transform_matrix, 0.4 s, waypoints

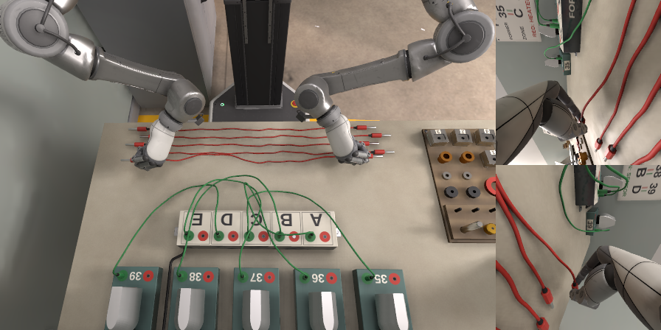R 522 -335 47, 0 -81 -59, 100 1 0, 3, tips 16 37 134, 17 63 135, 7 48 71, -11 45 64. L 512 294 47, 0 81 -59, -100 0 0, 1, tips 16 -37 135, 17 -62 137, 7 -48 72, -11 -45 64. Base. Camera 888 8 844, -40 -4 -92, -1 100 -4
right matrix: -0.008 1.000 0.003 0.522 0.586 0.007 -0.810 -0.335 -0.810 -0.005 -0.586 0.047; gripper: 0.003; thumb: 0.016 0.037 0.134; index: 0.017 0.063 0.135; middle: 0.007 0.048 0.071; ring: -0.011 0.045 0.064
left matrix: 0.003 -1.000 -0.002 0.512 -0.588 -0.004 0.809 0.294 -0.809 -0.001 -0.588 0.047; gripper: 0.001; thumb: 0.016 -0.037 0.135; index: 0.017 -0.062 0.137; middle: 0.007 -0.048 0.072; ring: -0.011 -0.045 0.064
base: 0.000 0.000 0.000

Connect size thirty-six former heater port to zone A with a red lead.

right matrix: -0.059 0.998 -0.001 0.547 0.731 0.042 -0.681 -0.277 -0.680 -0.040 -0.733 0.101; gripper: 0.000; thumb: 0.016 0.044 0.132; index: 0.018 0.055 0.133; middle: 0.007 0.048 0.069; ring: -0.011 0.046 0.061
left matrix: 0.046 -0.999 -0.002 0.544 -0.712 -0.035 0.701 0.283 -0.701 -0.031 -0.713 0.093; gripper: 0.000; thumb: 0.018 -0.049 0.132; index: 0.019 -0.049 0.133; middle: 0.007 -0.049 0.069; ring: -0.011 -0.046 0.061
